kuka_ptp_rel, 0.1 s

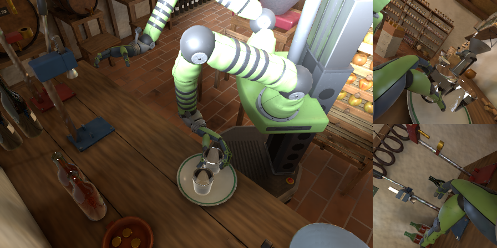R joints 6 52 14 97 -58 -49 98, 744 46 234, 6 100 4, 100 -6 1, 113, tips 15 -23 143, 23 105 144, 6 105 144. L joints -2 55 -5 127 119 -92 80, 363 426 44, 11 93 -36, 98 -17 -14, 67, tips 15 1 146, 23 -82 144, 6 -81 144. Torso joints 454. Camera 456 921 810, -1 -67 -74, -100 3 -1

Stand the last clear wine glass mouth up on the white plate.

R: GRIP(113.1)
L: PTP_REL {A1 0.12, A2 0.19, A3 -0.12, A4 -0.24, A5 -0.17, A6 0.07, A7 -0.08}
L: GRIP(52.4)
